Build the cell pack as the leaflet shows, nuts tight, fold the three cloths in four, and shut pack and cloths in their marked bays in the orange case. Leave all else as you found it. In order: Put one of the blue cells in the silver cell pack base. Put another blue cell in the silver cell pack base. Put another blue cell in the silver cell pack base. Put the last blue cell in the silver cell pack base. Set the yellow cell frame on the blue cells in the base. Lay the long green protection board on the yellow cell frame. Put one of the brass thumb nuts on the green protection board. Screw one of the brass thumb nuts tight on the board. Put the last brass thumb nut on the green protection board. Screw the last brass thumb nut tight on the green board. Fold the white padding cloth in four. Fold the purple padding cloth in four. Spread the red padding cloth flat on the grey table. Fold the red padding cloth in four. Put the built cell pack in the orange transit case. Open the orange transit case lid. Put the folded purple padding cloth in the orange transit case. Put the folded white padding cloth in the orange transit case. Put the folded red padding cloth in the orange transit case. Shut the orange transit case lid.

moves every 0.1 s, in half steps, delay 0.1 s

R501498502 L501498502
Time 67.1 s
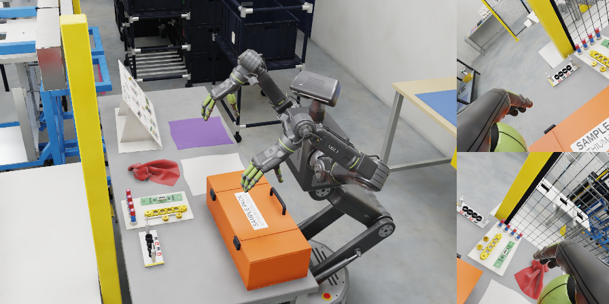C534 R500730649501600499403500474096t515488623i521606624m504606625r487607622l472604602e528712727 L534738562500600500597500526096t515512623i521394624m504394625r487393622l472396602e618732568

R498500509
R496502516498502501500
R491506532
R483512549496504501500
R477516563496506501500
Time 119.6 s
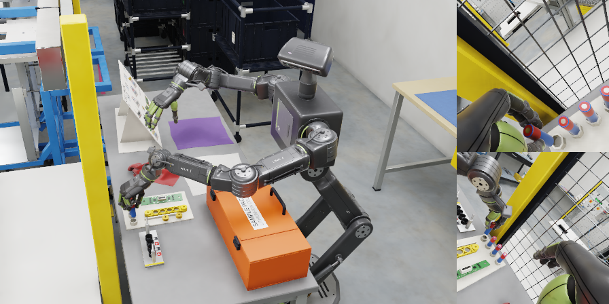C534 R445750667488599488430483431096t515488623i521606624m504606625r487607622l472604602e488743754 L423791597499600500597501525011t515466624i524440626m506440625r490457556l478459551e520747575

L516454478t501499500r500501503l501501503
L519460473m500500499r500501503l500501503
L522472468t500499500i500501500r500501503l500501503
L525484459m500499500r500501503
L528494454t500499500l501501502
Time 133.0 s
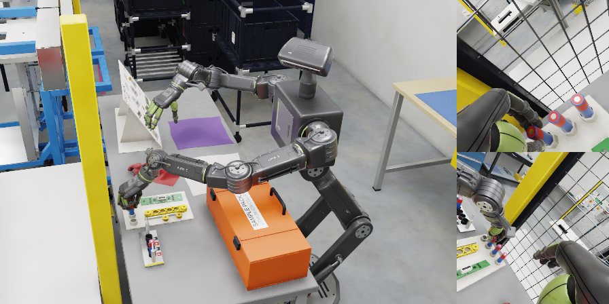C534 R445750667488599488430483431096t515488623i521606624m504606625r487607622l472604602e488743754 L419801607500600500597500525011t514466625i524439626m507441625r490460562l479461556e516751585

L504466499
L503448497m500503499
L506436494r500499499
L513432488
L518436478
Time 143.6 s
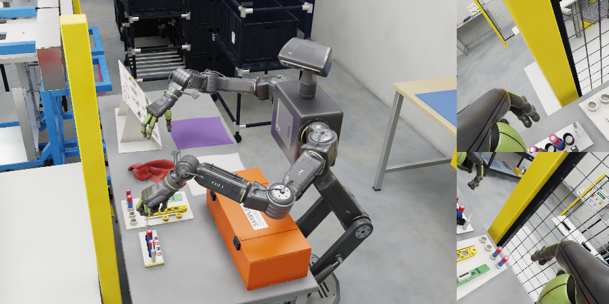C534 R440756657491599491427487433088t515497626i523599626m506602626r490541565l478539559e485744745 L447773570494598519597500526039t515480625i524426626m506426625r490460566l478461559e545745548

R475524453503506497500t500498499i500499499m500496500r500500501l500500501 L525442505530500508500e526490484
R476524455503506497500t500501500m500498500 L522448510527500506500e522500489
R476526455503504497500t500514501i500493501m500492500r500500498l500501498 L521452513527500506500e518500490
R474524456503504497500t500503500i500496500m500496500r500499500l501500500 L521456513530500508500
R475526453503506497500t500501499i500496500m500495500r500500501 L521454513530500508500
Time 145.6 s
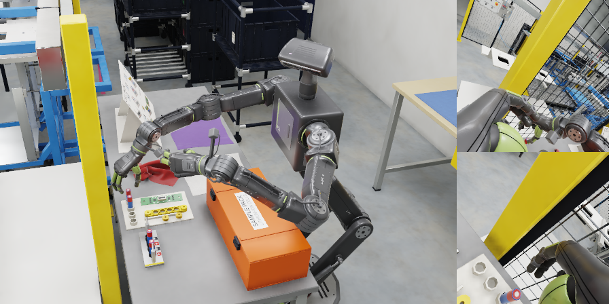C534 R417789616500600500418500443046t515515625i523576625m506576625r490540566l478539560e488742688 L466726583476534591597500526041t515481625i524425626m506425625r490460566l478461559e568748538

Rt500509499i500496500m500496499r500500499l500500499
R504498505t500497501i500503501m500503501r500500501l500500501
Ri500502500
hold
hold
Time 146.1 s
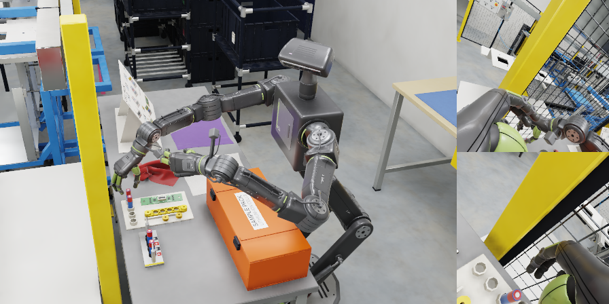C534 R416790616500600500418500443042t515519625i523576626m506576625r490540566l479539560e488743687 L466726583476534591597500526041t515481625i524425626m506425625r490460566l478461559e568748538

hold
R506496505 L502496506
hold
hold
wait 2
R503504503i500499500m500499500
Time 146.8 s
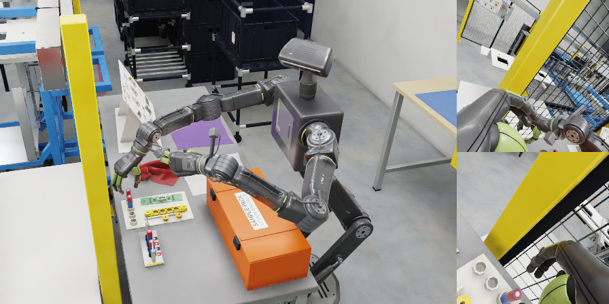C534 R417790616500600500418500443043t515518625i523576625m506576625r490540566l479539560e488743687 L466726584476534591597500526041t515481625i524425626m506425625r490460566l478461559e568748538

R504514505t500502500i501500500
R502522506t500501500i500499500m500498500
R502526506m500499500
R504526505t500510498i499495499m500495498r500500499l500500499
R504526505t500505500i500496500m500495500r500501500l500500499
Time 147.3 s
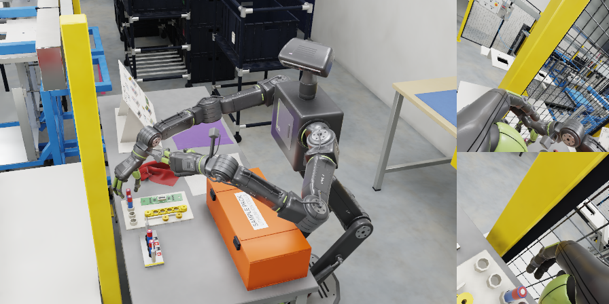C534 R417795616500600500418500443040t515519625i523575625m506574625r490540566l479539560e488745687 L466726584476534591597500526041t515481625i524425626m506425625r490460566l478461559e568748538

R502526506i500496500r500501500l501500500
R503528503t500502500i500499500m500499500r500500501
R503522503t501517496i499492499m500493498r500500498l500500498
R505516503t500505499i500498500m500497499r500499500l499500500
Rt501516495i500492498m500491497r500500498l500500498
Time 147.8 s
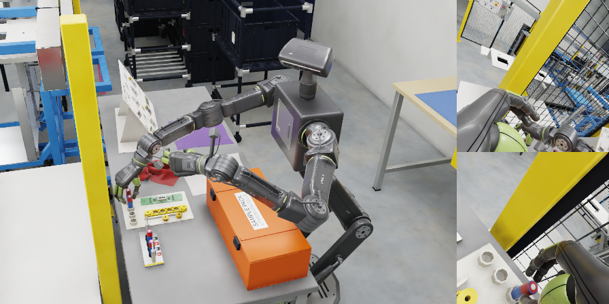C534 R416803616500600500418500443019t516533623i523567625m506567624r490541565l479539559e489749686 L466726584476534591597500526041t515481625i524425626m506425625r490460566l478461559e568748538

R504502505t499491502i501501501m500502502r500500501l500500501
hold
Rt499488503i500503501m500505502
Rt500495501m500502500
Rt500499500
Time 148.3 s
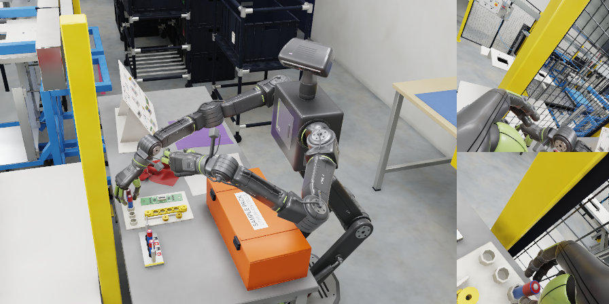C534 R416804616500600500418500443027t515526624i524568625m506568625r490540566l478539559e489750686 L466726584476534591597500526041t515481625i524425626m506425625r490460566l478461559e568748538

Rt500504500i500498500m500497500
Rt500506500i500496500m500495500
Ri500496500
Rt500505500i500495500m500495500
Rt500504500i500495500m500495500
Rt500504500i500495500m500495500
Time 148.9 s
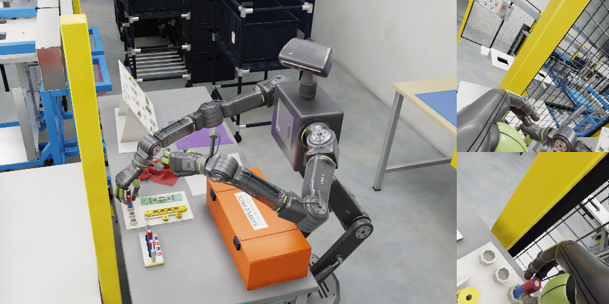C534 R416804616500600500418500443016t515532624i524563625m506562625r490540566l478539559e489750686 L466726584476534591597500526041t515481625i524425626m506425625r490460566l478461559e568748538

Rt500500499i500495500m500495500
Rt500503499i500499499m500499499
Rt501508498i500498499m500498499r500500498l501500499
Rt501510498r500500497l501500497
Rm500498499
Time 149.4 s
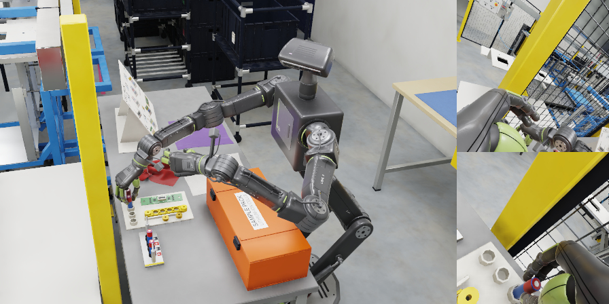C534 R416804616500600500418500443012t515533624i524560625m506560625r490540565l479539559e489750686 L466726584476534591597500526041t515481625i524425626m506425625r490460566l478461559e568748538

Ri499496499m500496498r500500497
Rr500500497l500500498
Rl500500498
Rr500500497l500501498
hold
Rr500501498l500501498
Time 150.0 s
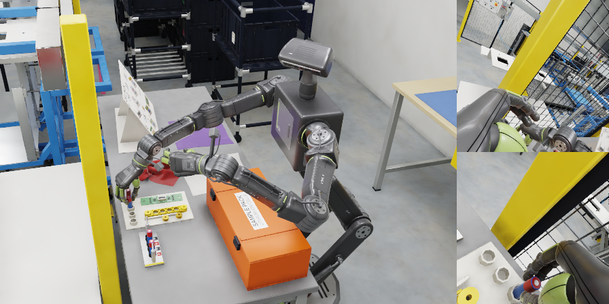C534 R416804616500600500418500443011t515534624i524560625m506560625r490540560l479540554e489750686 L466726584476534591597500526041t515481625i524425626m506425625r490460566l478461559e568748538

hold
R503492503
R503488503r499501499l500501499
R505480503
R506472505e495484506
R504468505e495478504
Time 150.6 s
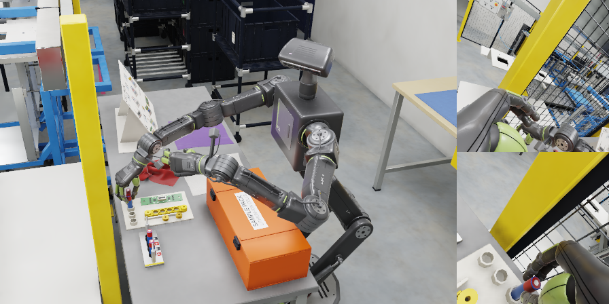C534 R417801616500600500418500443011t515534624i524560625m506560625r490542558l478542552e489749686 L466726584476534591597500526041t515481625i524425626m506425625r490460566l478461559e568748538

R502466506
R504474505
R505482503
R505490503500498500500
hold
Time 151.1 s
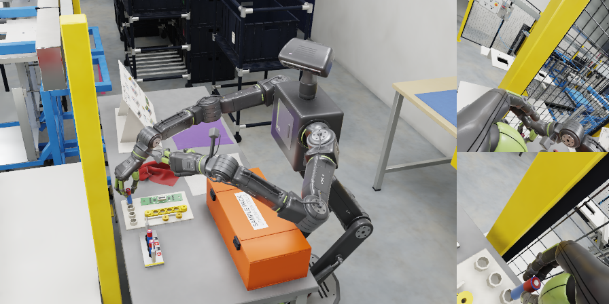C534 R416795616500600500418500443011t515534624i524560625m506560625r490542558l478542552e488745688 L466726584476534591597500526041t515481625i524425626m506425625r490460566l478461559e568748538

hold
R504488505
R504478505498502499500 L502496506502500499500
R509466510493502498500 L502496508
R515456514490502495500 L500496508502500501500
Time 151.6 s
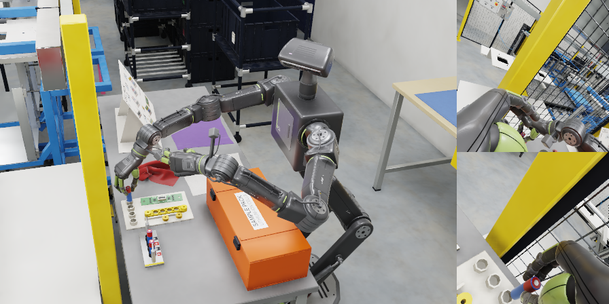C534 R417792616501600499418500443011t515534624i524560625m506560625r490542558l478542552e487744689 L466725584476533591597500526041t515481625i524425626m506425625r490460566l478461559e568748538

R517450522484506490500 L499496511
R523450527479506487500e481490562 L500494513502500501500
R526454530477506486500 L500494515504500501500
R528456529474508485500 L498494515504500501500
R530456529474508483500 L497494518505500503500
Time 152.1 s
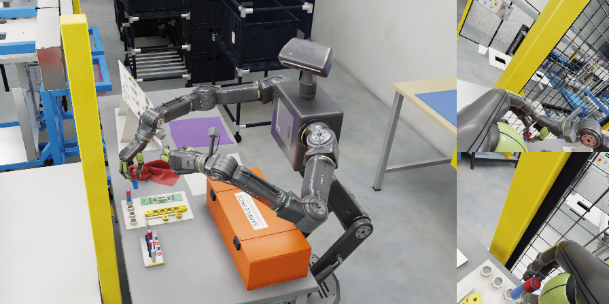C534 R422779622509598481415498448011t515534624i524560625m506560625r490542558l478542552e482742705 L465725586476530592597500526041t515481625i524425626m506425625r490460566l478461559e568748538

R528456529474508485500 L498494520
R528456529474508485500 L499494523504500501500
R528456529474508485500 L497494526504500501500t500501500
R528458529474506485500 L495496526504500501500
R525460526474506485500 L494494529505500503500
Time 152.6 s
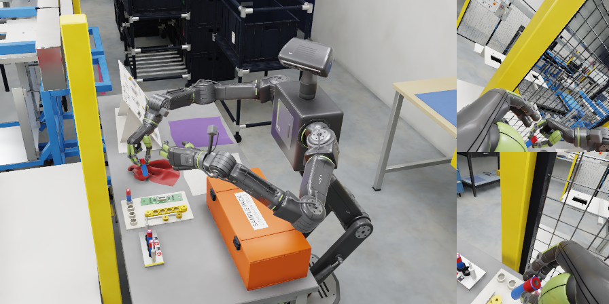C534 R430768628520588457410499456011t515534624i524560625m506560625r490542558l478542552e481745722 L464724592475526593597500526041t515481625i524425626m506425625r490460566l478461559e566749539

R523462522473506487500e505508544 L495496531
R523464520473504487500e508512541 L494498529502500501500e488494502
R520466519471504488500 L494496529502500501500e489496503
R517468516472504490500 L495496531502500501500m500499500
R517468514472504490500 L493498533
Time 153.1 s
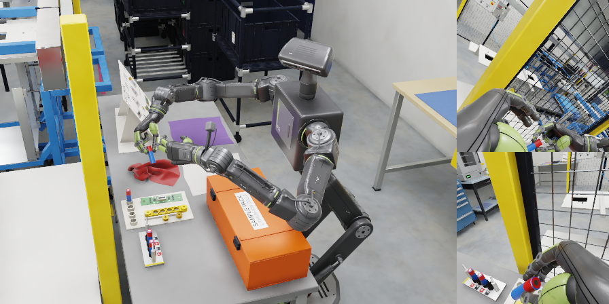C534 R436757632527571435408498461011t515534624i524560625m506560625r490542558l478542552e483748735 L462723599475523594597500525042t515482625i524425626m506425625r490460566l478461559e563749539

R519470513472502490500 L495498531502500499500
R519468515472502490500 L495498531502500501500
R519468515472504490500 L495498531502500501500
R519468513472504490500 L495496533502500501500
R519470513471504488500 L495498531i500499500
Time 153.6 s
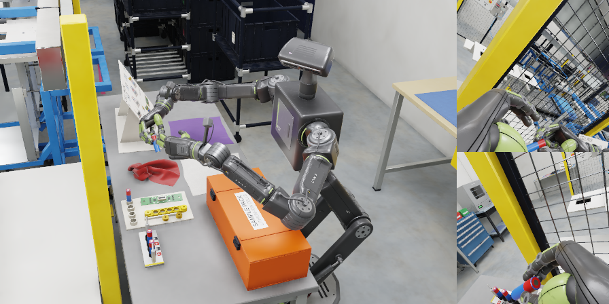C534 R440748635530548418406497465011t515534624i524560625m506560625r490542558l478542552e486755743 L460723607475520595597500525042t515482625i524425626m506424625r490460566l478461559e559749541

R519470513472504490500 L494498529502500499500
R518468511472502490500 L496498528502500501500
R520468511472502490500 L497498526502500501500
R521470513470504490500 L497498524
R520470511470504490500 L496496520
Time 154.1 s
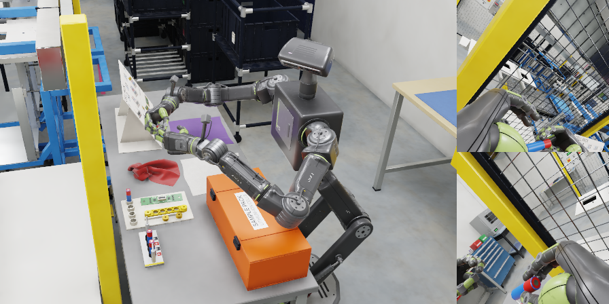C534 R445739637530521407405498469011t515534624i524560625m506559625r490542558l478542552e490761749 L458723615475519595597500525042t515482625i524424626m506424625r490460566l478461559e555750543

R520470511472504490500 L497496518
R520470511472504490500e512516511 L498498515502500501500
R520470511472502490500 L500500515
R519472507474502491500 L500500513
R516476506479502492500 L500496508
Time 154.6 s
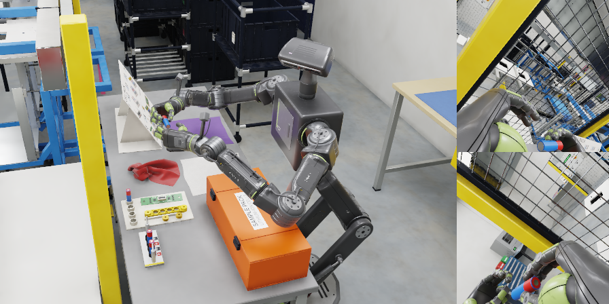C534 R449730640527493404404499473011t515534624i524560625m506559625r490542558l478542552e494767752 L457723619475517595597500525042t515482625i524424626m506424625r490460566l478461559e552750544

R512482505486502494500t501507498i499495498m500497499 L502498506
R509490503491502498500 L501498504
R507494502496500499500
hold
hold
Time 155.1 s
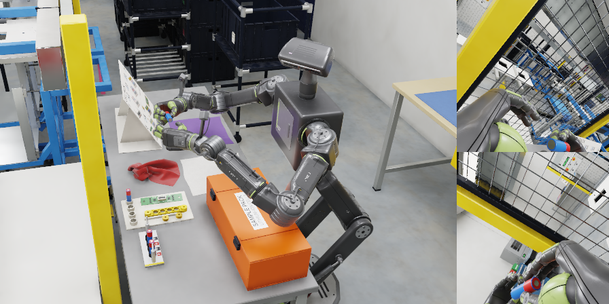C534 R451727641525482405403500474011t515534624i524560625m506559625r490542558l478542552e496772751 L456723620475517595597500525042t515482625i524424626m506424625r490460566l478461559e551750545

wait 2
R502498499
R501498498
hold
L504498499
Le503494497
L502498501
